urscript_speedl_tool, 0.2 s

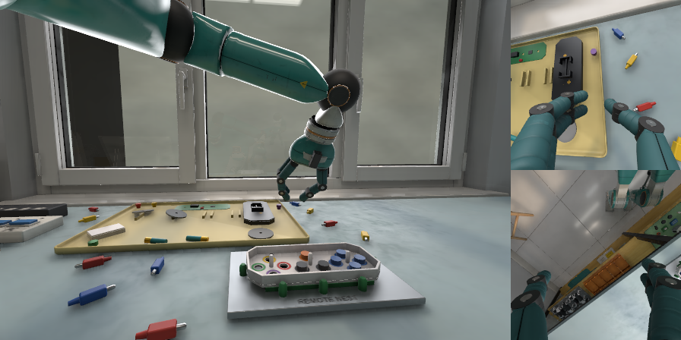R 369 -55 -30, 0 100 0, -83 0 56, 126, tips 0 -75 146, 12 74 147, -12 74 147. L 94 103 470, -19 86 48, 97 22 0, 23, tips 0 21 146, 12 -19 147, -12 -19 147. Base. Head 34 6. Camera 182, 0 10 100, 100 0 0

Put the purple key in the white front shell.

speedl(in_tool([0.000, 0.000, 0.000, 0.00, 0.00, 0.00]), a=5) # right
rq_move(0) # right
set_thumb([0.000, 0.000, 0.000]) # right
set_index([0.000, 0.000, 0.000]) # right
set_middle([0.000, 0.000, 0.000]) # right
speedl(in_tool([0.085, -0.022, 0.057, -0.58, 0.30, 1.17]), a=5) # left
rq_move(210) # left
set_thumb([0.000, 0.000, 0.000]) # left
set_index([0.000, 0.000, 0.000]) # left
set_middle([0.000, 0.000, 0.000]) # left
set_base([0.000, 0.000, 0.00])
set_head([0.00, 0.00])
